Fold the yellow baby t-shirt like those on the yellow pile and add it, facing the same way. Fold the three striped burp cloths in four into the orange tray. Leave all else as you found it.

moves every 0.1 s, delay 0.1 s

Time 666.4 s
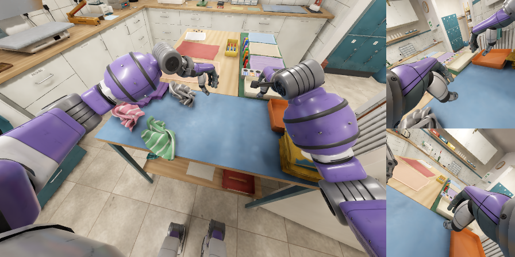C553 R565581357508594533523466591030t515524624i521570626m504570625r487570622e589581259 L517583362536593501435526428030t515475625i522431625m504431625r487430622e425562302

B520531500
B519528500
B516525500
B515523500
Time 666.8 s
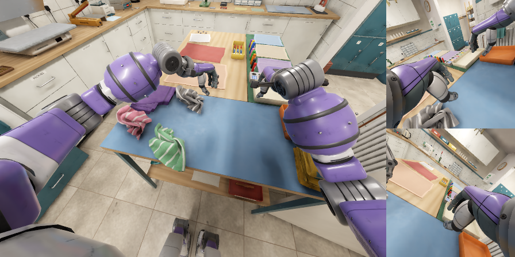C553 R565581357508594533523466591030t515524624i521570626m504570625r487570622e589581259 L517583362536593501435526428030t515475625i522431625m504431625r487430622e425562302

B512519500
B510515500
B508512500
B505508500
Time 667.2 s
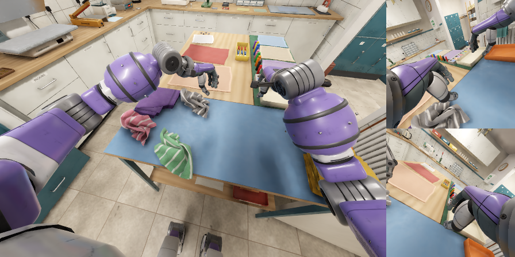C553 R565581357508594533523466591030t515524624i521570626m504570625r487570622e588581261 L517583362536593501435526428030t515475625i522431625m504431625r487430622e424562303

hold
hold
hold
hold
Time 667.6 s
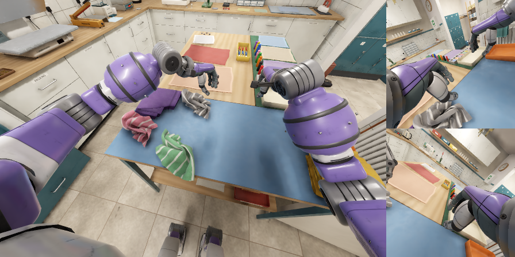C553 R565581357508594533523466591030t515524624i521570626m504570625r487570622e587581261 L517583362536593501435526428030t515475625i522431625m504431625r487430622e423562304

hold
R493501497500494500500 L492500500501505500500t500498500i499501500m500501500r500502500
R486502493499487500500 L484500499503509501500t500496499
R482503491499485499500 L479500499503511501500t500491498i500503499m500502499
